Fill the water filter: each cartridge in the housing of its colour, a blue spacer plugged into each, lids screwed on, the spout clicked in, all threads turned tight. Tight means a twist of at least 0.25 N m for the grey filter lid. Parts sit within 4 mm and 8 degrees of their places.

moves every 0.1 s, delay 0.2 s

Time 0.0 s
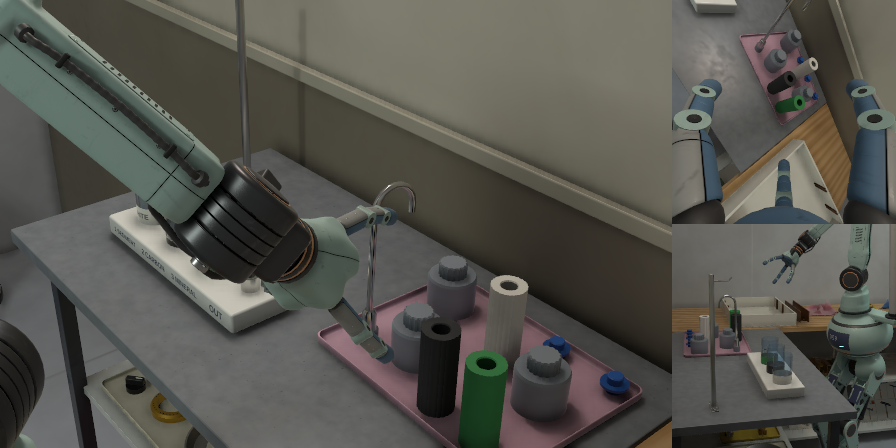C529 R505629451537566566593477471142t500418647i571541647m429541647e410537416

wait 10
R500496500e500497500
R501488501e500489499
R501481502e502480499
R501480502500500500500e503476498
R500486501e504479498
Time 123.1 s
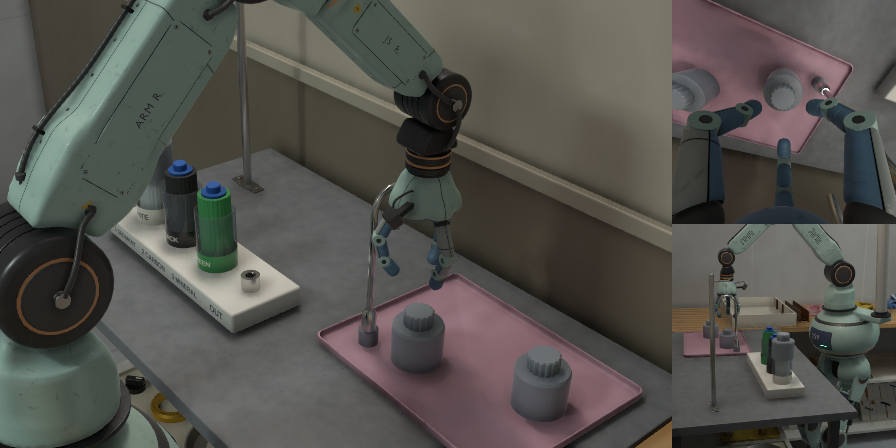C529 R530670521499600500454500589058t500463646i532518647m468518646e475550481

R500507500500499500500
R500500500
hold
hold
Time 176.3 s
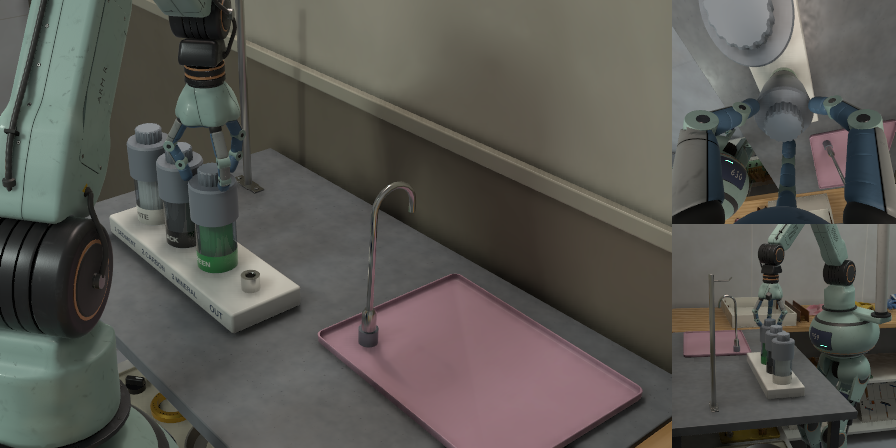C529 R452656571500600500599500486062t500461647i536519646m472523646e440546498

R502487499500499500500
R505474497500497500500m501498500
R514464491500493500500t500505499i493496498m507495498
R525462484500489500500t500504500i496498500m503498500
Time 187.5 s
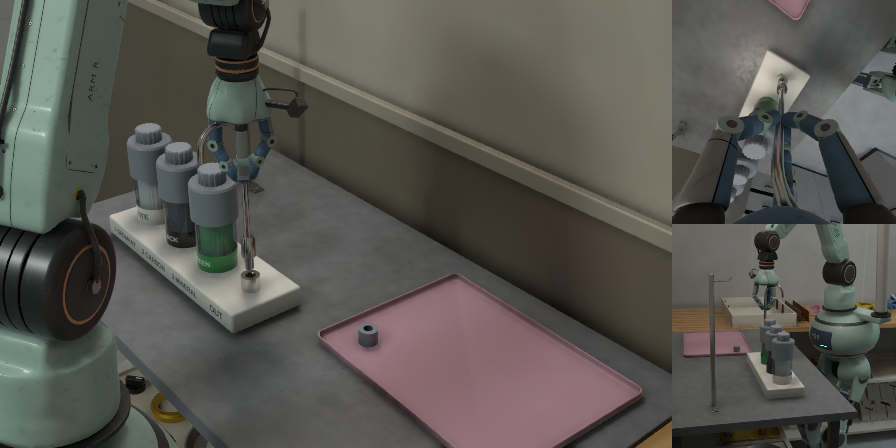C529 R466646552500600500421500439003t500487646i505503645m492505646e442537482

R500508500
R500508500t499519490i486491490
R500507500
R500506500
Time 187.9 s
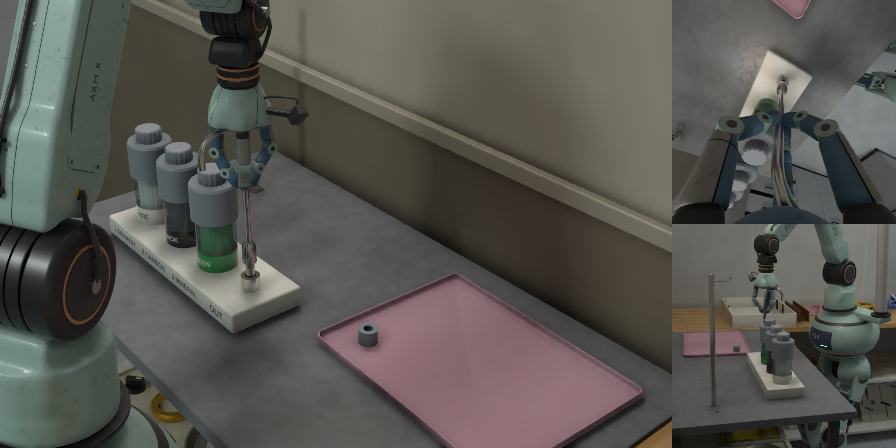C529 R467650552500600500421500439003t500487646i505503645m492505646e443538484

hold
hold
hold
R500504500
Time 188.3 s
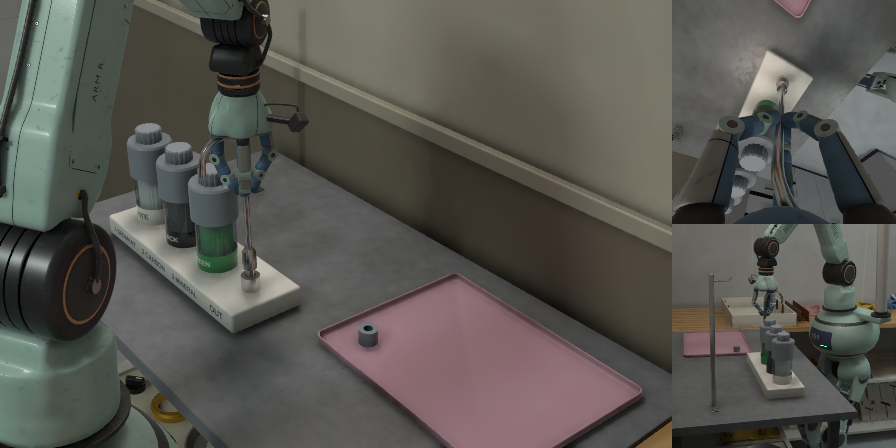C529 R467652552500600500421500439003t500487646i505503645m492505646e443538485

R500509500t499519489
R500511500
R500511500
R500511500
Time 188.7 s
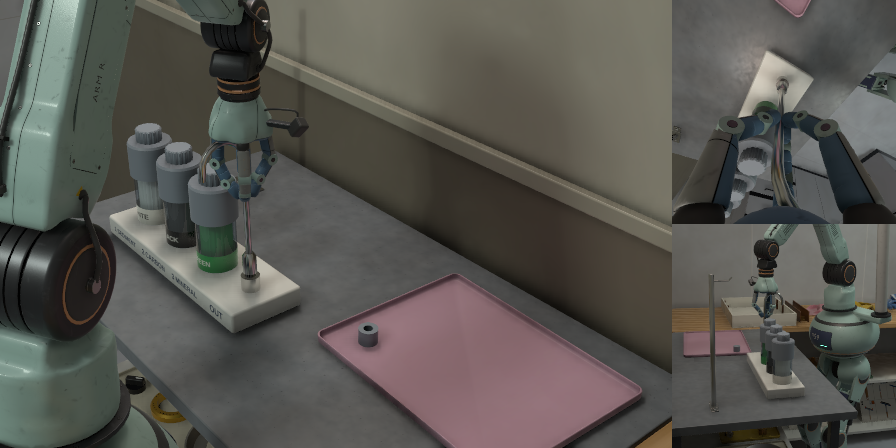C529 R467654552500600500421500439003t500487646i505503645m492505646e444539486

R500514499
R500517500t500517491i481489485m521488485
R500520501
R499520501
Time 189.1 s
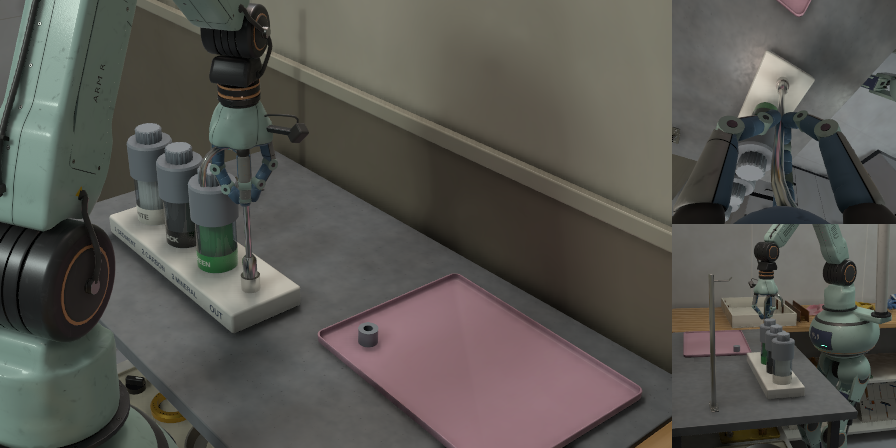C529 R467656552500600501421500439003t500487645i505503645m492505646e444539487

R499520502
hold
hold
R499508502
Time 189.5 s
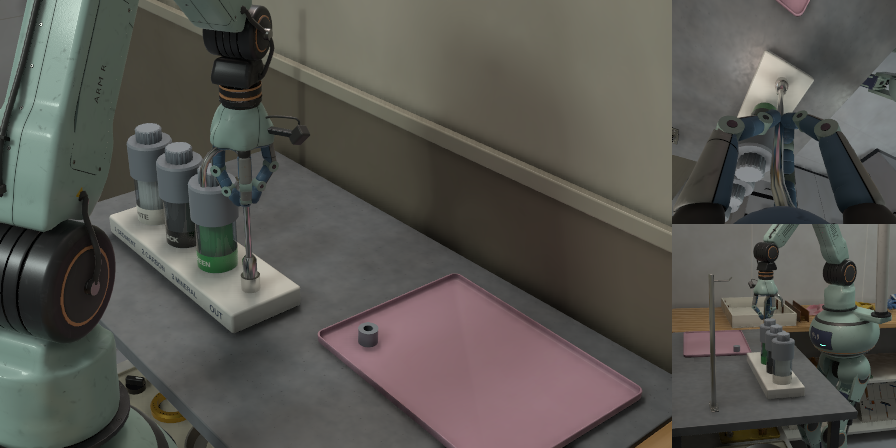C529 R467656552499600501421499439001t500487646i504502644m496507645e444540487

R499499502t500513493i485493490m513489490
R499497502t500505498i495498497m505496497
Rt500499500i501500500m498500500
Rt500497500i502501500m496501500
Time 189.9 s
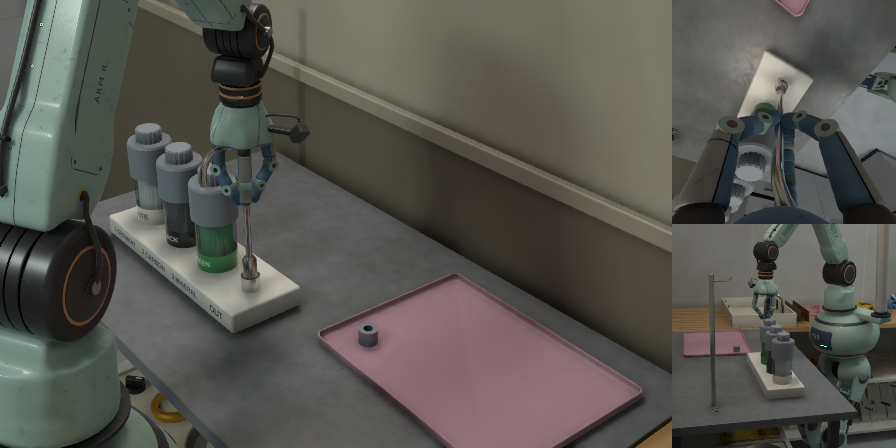C529 R467656552499600500421499439001t500487646i505502644m496507645e444540486

Rt500496499i503502499m495502500
Rt500484499i517511500m481507501
Rt500486500i520513500m482507501
Rt500492501i517511501m487504501
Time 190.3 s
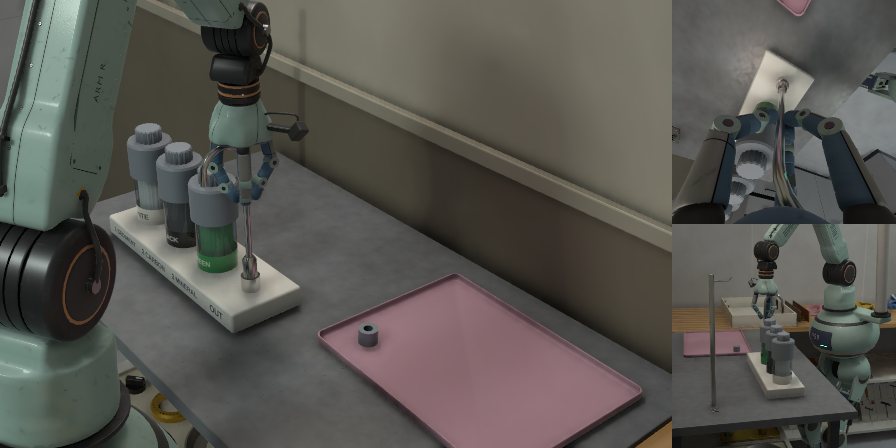C529 R467655552500600500421500439010t500482646i509504645m492509645e444539486

Rt500500501i506504501
Ri500500501m498500501
R500498500t500501500
R500488500
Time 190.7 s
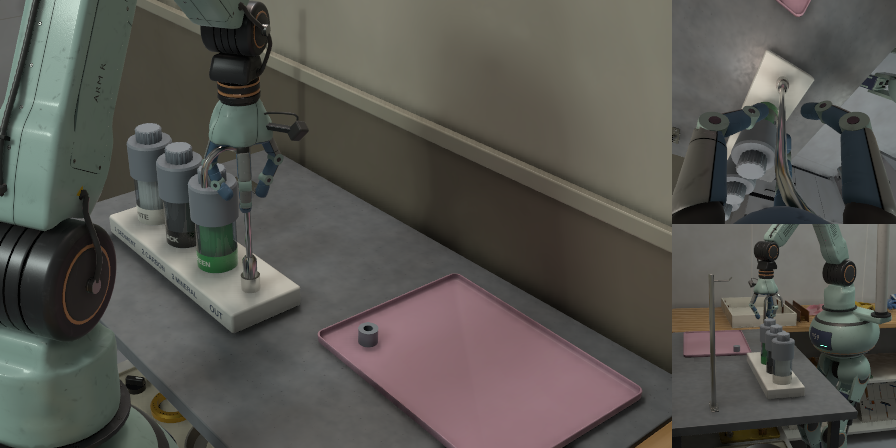C529 R467655552500600500421500439041t500472647i526515646m477514646e444539486

R500476500
R500468500
R500463500
R500463500
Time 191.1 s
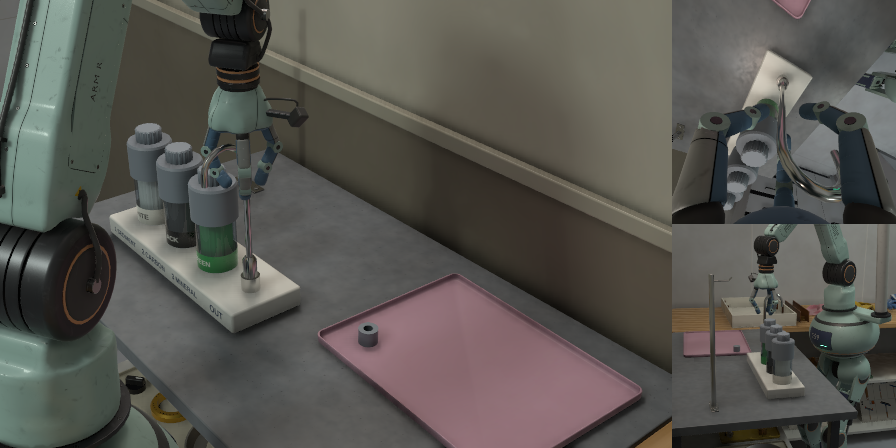C529 R467650552500600500421500439040t500472647i525514646m476514647e443538484

R500463500
R500463500
R500463500
R500466500
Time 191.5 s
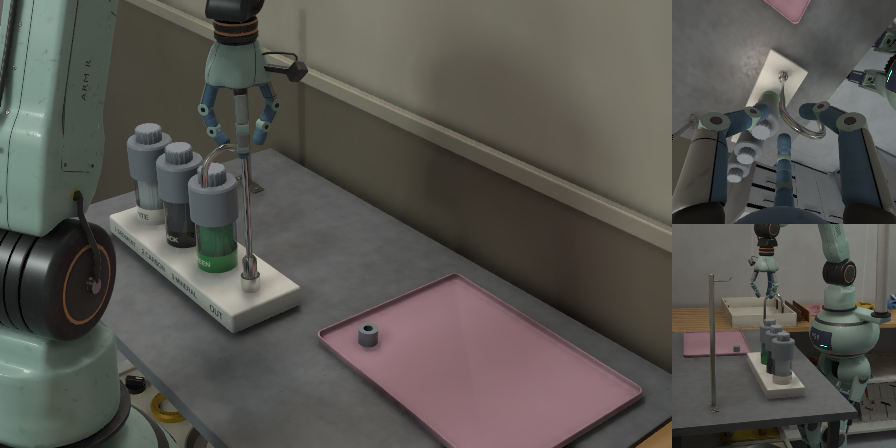C529 R467634552500600501421500439040t500472647i524514646m476514647e440534477

R500472500
R500485500
hold
hold
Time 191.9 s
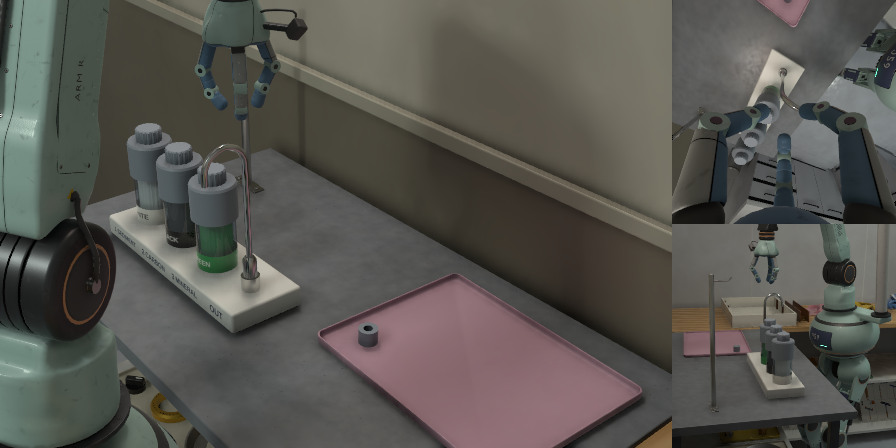C529 R466618552500600501421500439040t500472647i524514646m476514647e439532472

hold
R500500500
hold
hold
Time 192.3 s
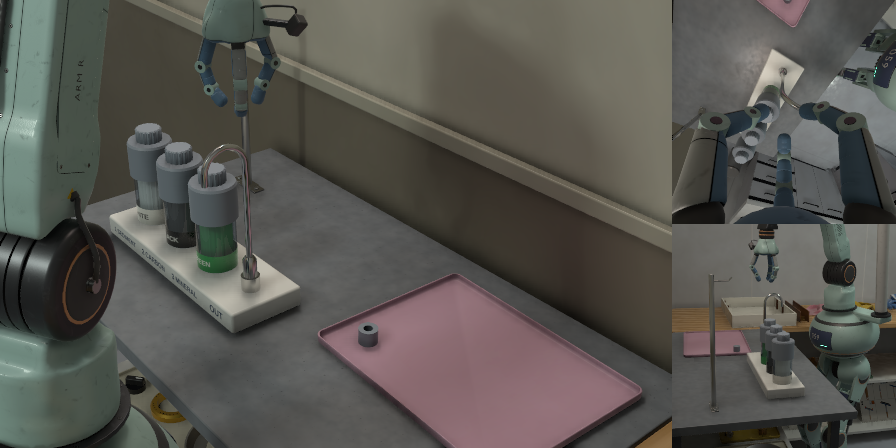C529 R466618552500600500421500439040t500472647i524514646m476514647e439532472

hold
hold
hold
hold
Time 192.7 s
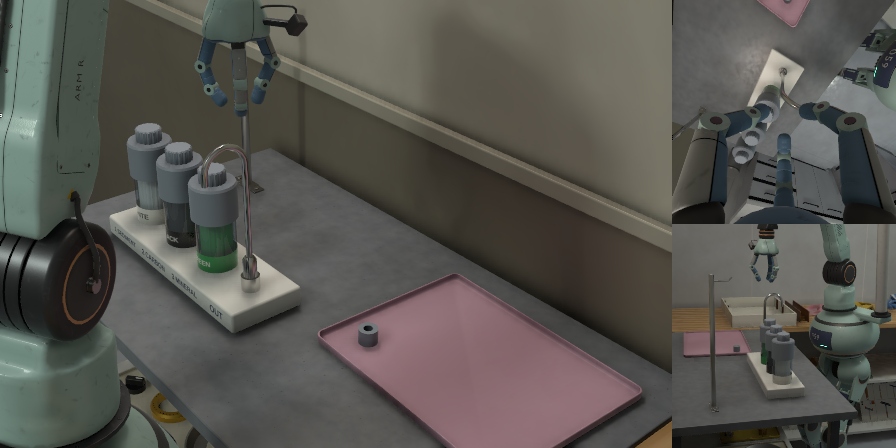C529 R466618552500600500421500439040t500472647i524514646m476514647e439532472

hold
hold
hold
hold
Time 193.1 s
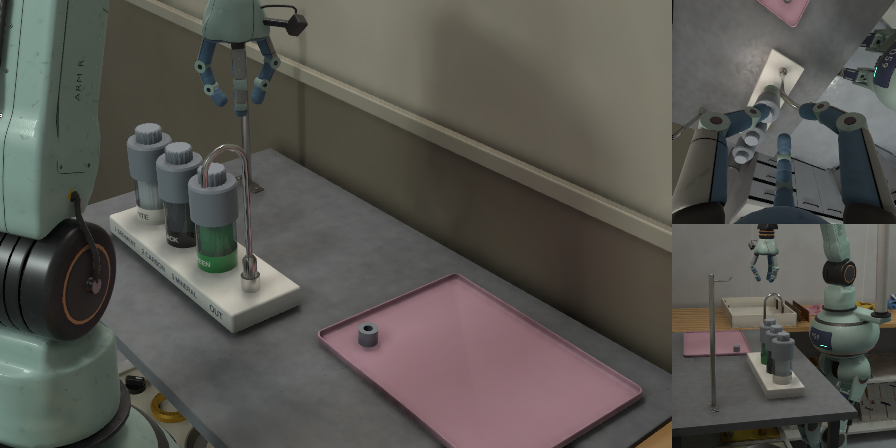C529 R466618552500600500421500439040t500472647i524514646m476514647e439532472

hold
hold
hold
hold
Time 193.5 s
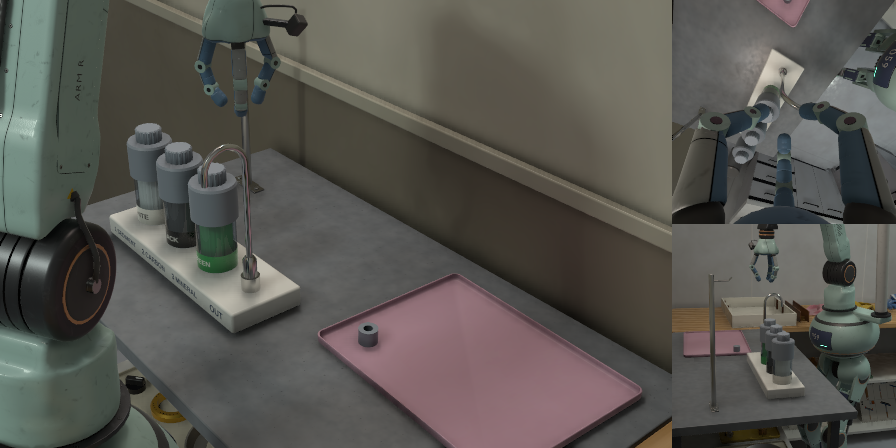C529 R466618552500600500421500439040t500472647i524514646m476514647e439532472

hold
hold
hold
hold
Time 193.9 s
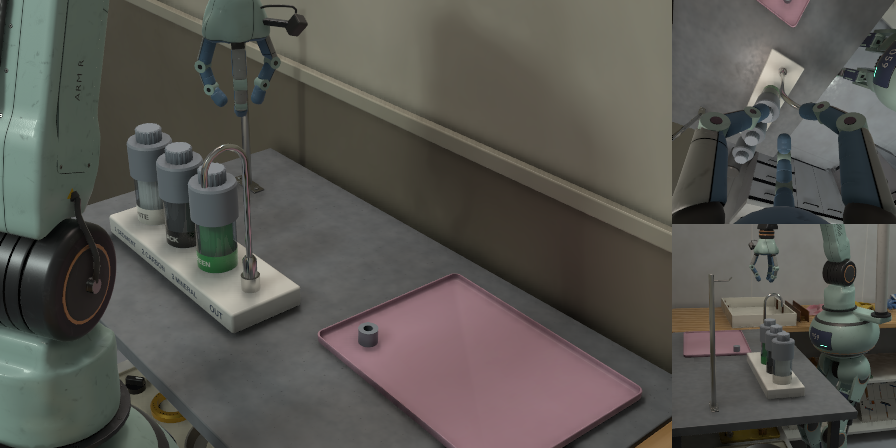C529 R466618552500600500421500439040t500472647i524514646m476514647e439532472

done
